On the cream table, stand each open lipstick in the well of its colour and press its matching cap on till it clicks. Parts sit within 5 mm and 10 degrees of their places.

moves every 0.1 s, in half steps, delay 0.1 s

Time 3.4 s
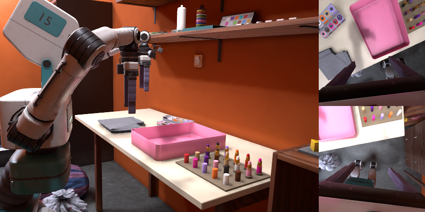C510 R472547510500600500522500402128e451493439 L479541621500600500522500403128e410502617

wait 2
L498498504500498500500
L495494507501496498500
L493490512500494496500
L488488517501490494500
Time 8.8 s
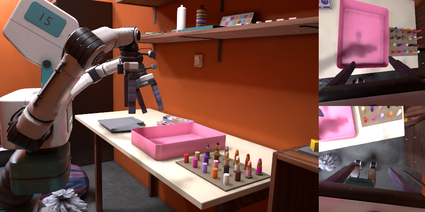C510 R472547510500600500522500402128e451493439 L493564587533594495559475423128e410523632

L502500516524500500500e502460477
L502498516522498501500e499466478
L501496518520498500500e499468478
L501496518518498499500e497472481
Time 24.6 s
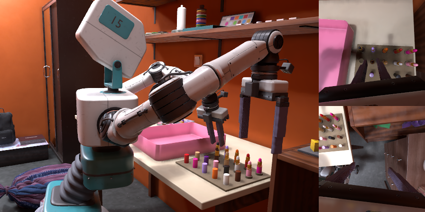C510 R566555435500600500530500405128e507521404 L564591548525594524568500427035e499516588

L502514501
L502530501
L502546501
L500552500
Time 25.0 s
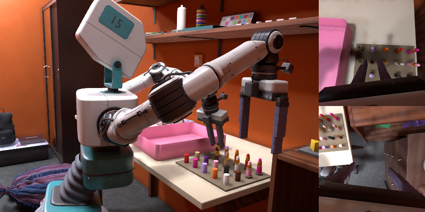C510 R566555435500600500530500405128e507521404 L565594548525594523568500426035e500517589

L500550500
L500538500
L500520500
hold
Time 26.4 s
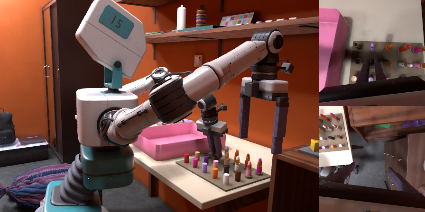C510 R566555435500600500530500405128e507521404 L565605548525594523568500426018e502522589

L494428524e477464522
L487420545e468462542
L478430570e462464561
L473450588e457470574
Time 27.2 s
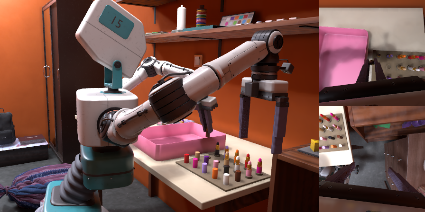C510 R566555435500600500530500405128e507521404 L557582574526594523567499426018e487510611

L468496604e445508570
L468498604e443510567
L468500604e442516564
L469502602e441520559
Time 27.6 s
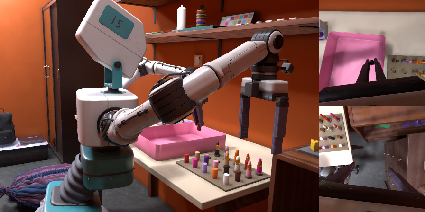C510 R566555435500600500530500405128e507521404 L550581597526594523567500426018e474511628

L469504602e439524553
L469504602e439526549
L468504604e442528543
L468504604e442528539
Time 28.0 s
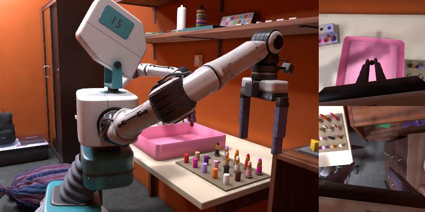C510 R566555435500600500530500405128e507521404 L543581619526594523567500426018e460517640

L470504605e445530534
L469504602e448532528
L469504602e451530523
L469504602
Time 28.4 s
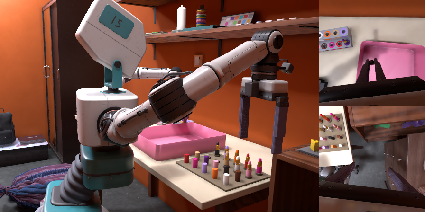C510 R566555435500600500530500405128e507521404 L537582642525594523567500426018e447524648

L468504604
L468506604
L469508602
L469508602
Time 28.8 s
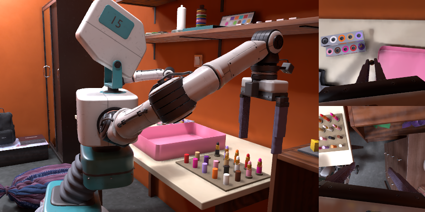C510 R566555435500600500530500405128e507521404 L530583665526594523567499426018e438531652

L469510602
L469514602
L469516602
L470520600
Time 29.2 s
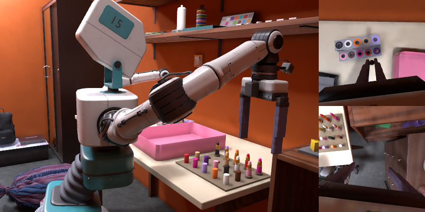C510 R566555435500600500530500405128e507521404 L523586687525594523567499426018e434536654

L471528598
L475536591502500501500
L480542569
L488538543
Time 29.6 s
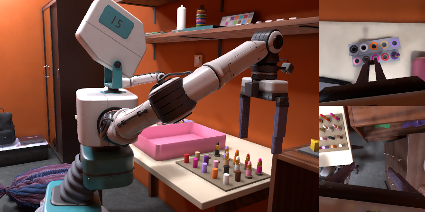C510 R566555435500600500530500405128e507521404 L516592708525594522567499426018e436539654

L496524520
hold
hold
hold
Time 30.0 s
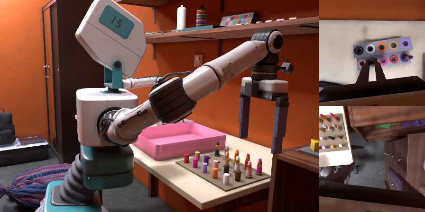C510 R566555435500600500530500405128e507521404 L515598715525594523567500426018e437541655

hold
hold
L500506500
L500514500
L498522499e496500500
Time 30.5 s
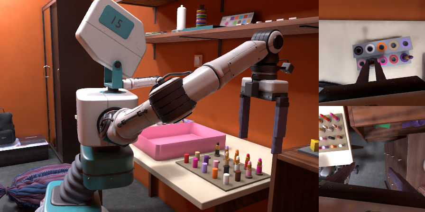C510 R566555435500600500530500405128e507521404 L515598714525594523567500426018e437541655

L500526500
L501524498
L500522500
L500512500
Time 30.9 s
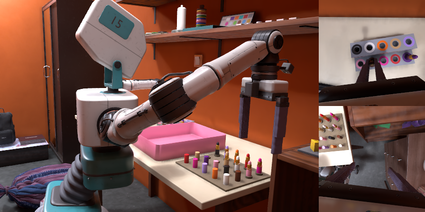C510 R566555435500600500530500405128e507521404 L515604714525594523568500426018e437542655

hold
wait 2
L500500500500500500517
hold
hold
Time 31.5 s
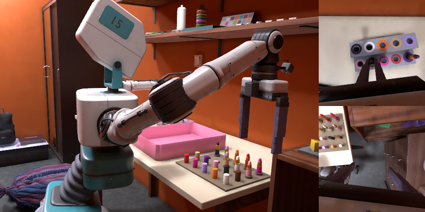C510 R566555435500600500530500405128e507521404 L515605714525594523567500426018e437542655

hold
L500486500
L501462498500502500500
L504434489501506498500
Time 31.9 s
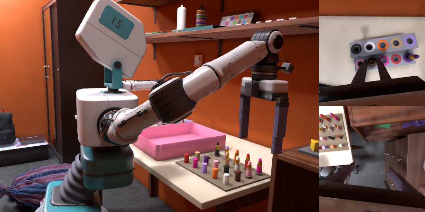C510 R566555435500600500530500405128e507521404 L515604714525594523568500426035e437542655

L508416473501506498500
L515414451500508500500
L525426429500508500500e494472494
L529444413500508500500
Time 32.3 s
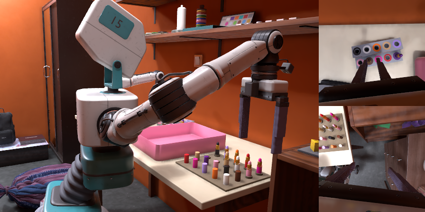C510 R566555435500600500530500405128e507521404 L517587708527594522564500423035e436538654

L530460404500508500500
L531474401501508498500
L533482397499508497500
L534490396498508499500e507484495
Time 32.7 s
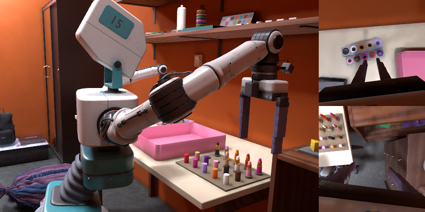C510 R566555435500600500530500405128e507521404 L523577688529593522559501419035e434535654

L534494396498508499500e515480494
L534498396498508499500e519482494
L534502396498508499500e524482493
L534504396498510499500e530482491
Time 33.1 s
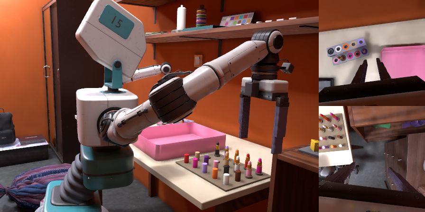C510 R566555435500600500530500405128e507521404 L531576665531593520554500416035e437531653

L534504396500510500500e536478488
L534506396501508498500e540474485
L534506396499508497500e544476483
L534506396498508499500e548474479
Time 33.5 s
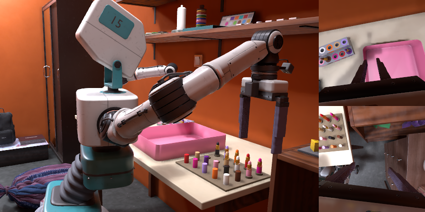C510 R566555435500600500530500405128e507521404 L538577642533592519549501413035e445526650

L534506396498508499500e554472472
L534504396499510497500e557472467
L534504396499510497500e556474464
L534504396501508498500
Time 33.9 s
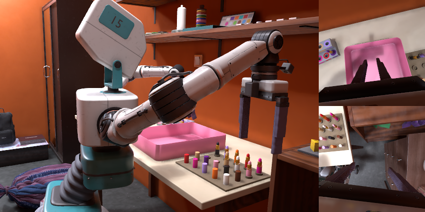C510 R566555435500600500530500405128e507521404 L546578619535592517544500410035e456520644

L534506396500508500500
L534504396498508499500
L533506397499508497500e559482446
L534506396499510497500e558482440
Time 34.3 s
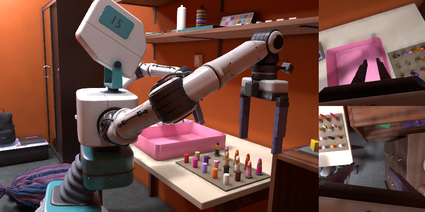C510 R566555435500600500530500405128e507521404 L553579596536592515538500408035e471515634

L534508396501510498500e558488436
L533508397501508498500e556494430
L533508397499508497500e553498429
L534512396499508497500e549504427
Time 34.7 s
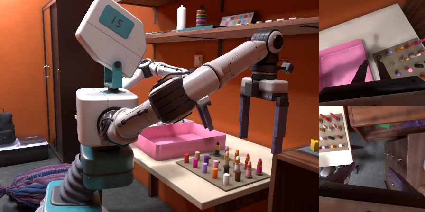C510 R566555435500600500530500405128e507521404 L560581573538591514532501405035e484512619

L533514397499508497500e548508421
L533518397499508497500e543512421
L532524399499510497500e541518420
L529530413501508498500e532522429
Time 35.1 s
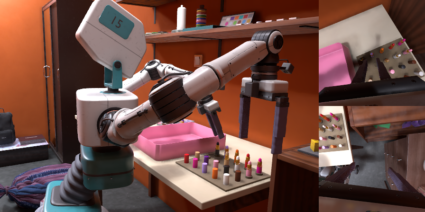C510 R566555435500600500530500405128e507521404 L568584550540591511527500404035e495514601

L521532436501506498500
L513526464
L505512487498502499500
L501502498
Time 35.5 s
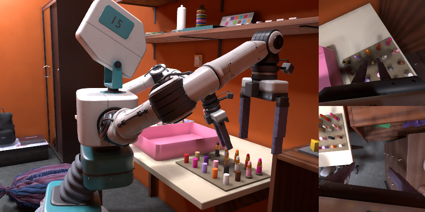C510 R566555435500600500530500405128e507521404 L572590535541591510522501403035e500519588

hold
L500500500
L500508500
L500522500
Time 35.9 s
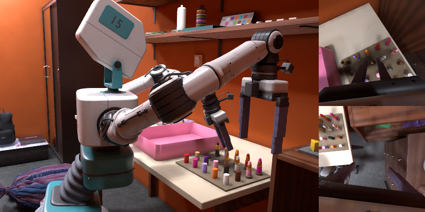C510 R566555435500600500530500405128e507521404 L573591535541591509522500402035e501519589

L500538500
L501550498
L500550500
L500544500e506514497
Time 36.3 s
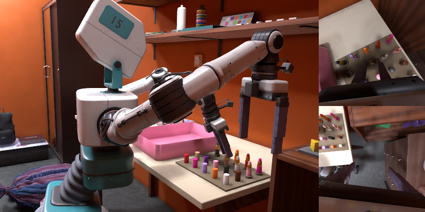C510 R566555435500600500530500405128e507521404 L573600535541591509522500402035e502522589

L500528500
L500512500
hold
hold
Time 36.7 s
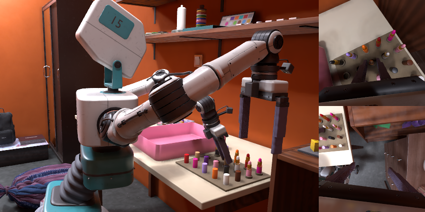C510 R566555435500600500530500405128e507521404 L573605535541591509522500402035e503525588

L500500500500500500465
hold
hold
hold
hold
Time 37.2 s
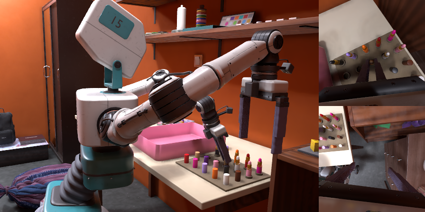C510 R566555435500600500530500405128e507521404 L573605535541591509522500402018e503525588

hold
L500486500
L499464502500498500500
L498442517500494500500
L493430542500492500500
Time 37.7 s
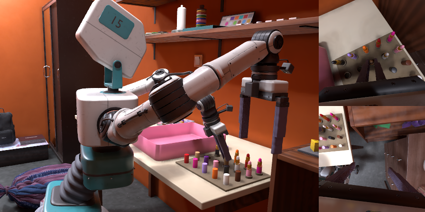C510 R566555435500600500530500405128e507521404 L573601535541591510522500403018e502523589

L489432567500492500500e469460549
L483448584500492500500e464464562
L482462595500492500500e463476571
L481474601502490501500e462486573
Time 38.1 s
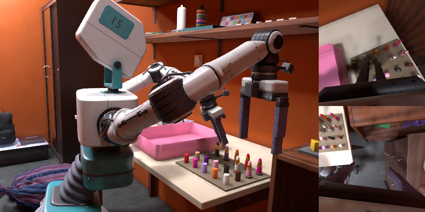C510 R566555435500600500530500405128e507521404 L570587548541590512528500404018e496516599

L480482603501490503500e462492570
L482488604502490501500e458496568
L482490604500492500500e455500566
L480494603500492500500e454504564
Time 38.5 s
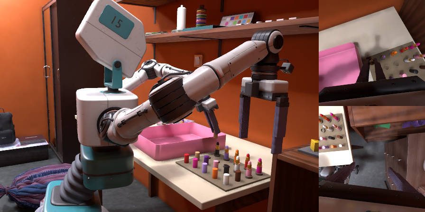C510 R566555435500600500530500405128e507521404 L566583571540591515535500406018e487513615

L480496603502490501500e454508559
L482498604502490501500e454510555
L482498604500492500500e453512552
L480498603500492500500e451514548
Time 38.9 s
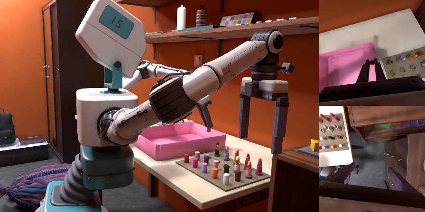C510 R566555435500600500530500405128e507521404 L562582594539590517541500409018e477515629

L480500603502490501500e454516543
L482500604502490501500e456518540
L481498606502492501500e456520535
L481500606500492500500e455520532
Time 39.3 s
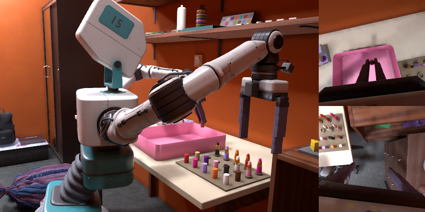C510 R566555435500600500530500405128e507521404 L558582617538591520547500412018e466519639

L482500604500490500500e460520528
L482498604502490501500e464518524
L480500603502492501500e468518521
L480500603500492500500e470518518
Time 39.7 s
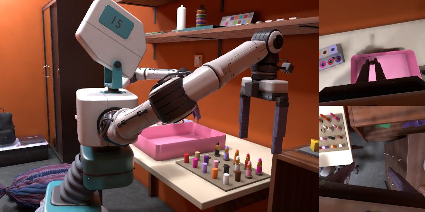C510 R566555435500600500530500405128e507521404 L554581640536591522552500415018e457523645

L482502604500490500500e473518515
L482502604503490499500e480516512
L480502603503492499500e485514510
L480504603500492500500e489516508
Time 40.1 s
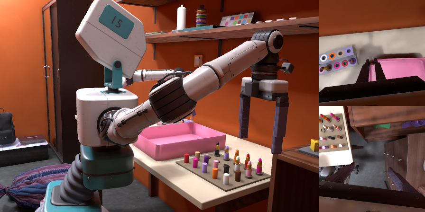C510 R566555435500600500530500405128e507521404 L549582663534591524558500418018e451527649

L482506604500490500500e497514505
L482508604502490501500e504512502
L481512601503492499500e510514503
L482518600503492499500e515516501
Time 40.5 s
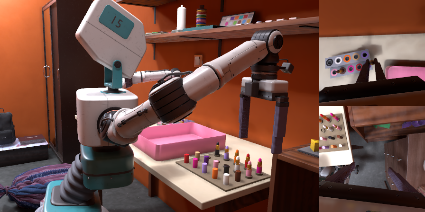C510 R566555435500600500530500405128e507521404 L545583686532591526563500422018e451530650

L484524587501492498500e516516500
L488530564500494500500
L493524537502496501500
L499510515
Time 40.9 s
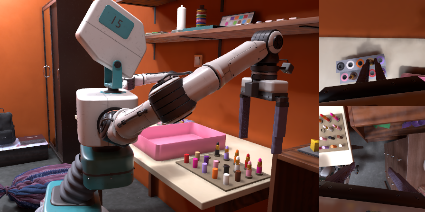C510 R566555435500600500530500405128e507521404 L541588704531591527567499426018e454534650

hold
hold
hold
L500506500
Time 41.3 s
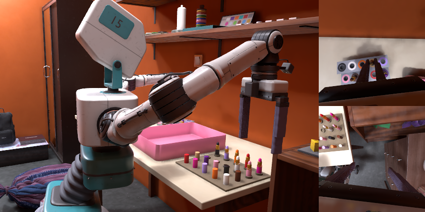C510 R566555435500600500530500405128e507521404 L541590706531591529567500426018e455535650

L499514497
L499524497
L500528500
L500526500
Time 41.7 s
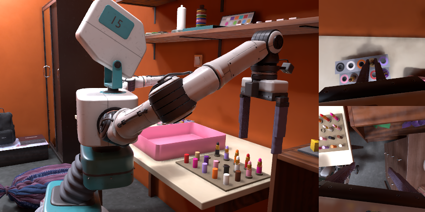C510 R566555435500600500530500405128e507521404 L541593706531591529567500426018e454536650

L500520500
L500510500
hold
hold
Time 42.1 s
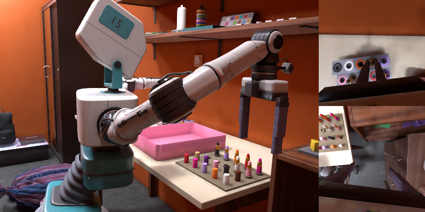C510 R566555435500600500530500405128e507521404 L541597706531591529567500426018e454538651

L500500500500500500517
hold
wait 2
L501496498
L501474498500502500500
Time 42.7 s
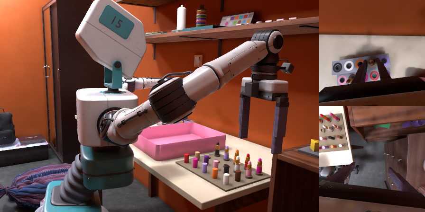C510 R566555435500600500530500405128e507521404 L541597706531591529567500426035e454538651

L500448496501506498500
L504426480501510498500
L508414461500512500500e496462491
L515420435500514500500
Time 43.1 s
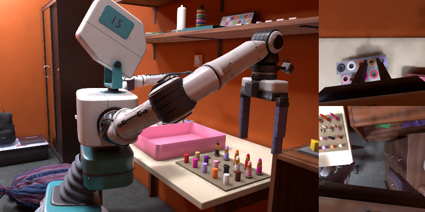C510 R566555435500600500530500405128e507521404 L542587704533590528564500423035e453535650

L518438417500514500500
L521458404501512498500
L522472398499512497500e488482498
L524482394498514499500e494482494
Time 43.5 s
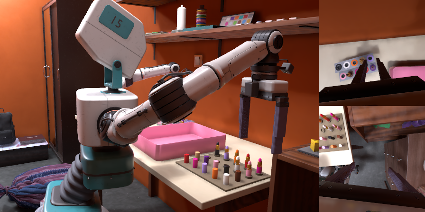C510 R566555435500600500530500405128e507521404 L545573687536590525556500417035e450528649

L524490394500514500500e501486494
L525498393500514500500e506488494
L523502392498514499500e511488492
L523504392498514499500e515488490
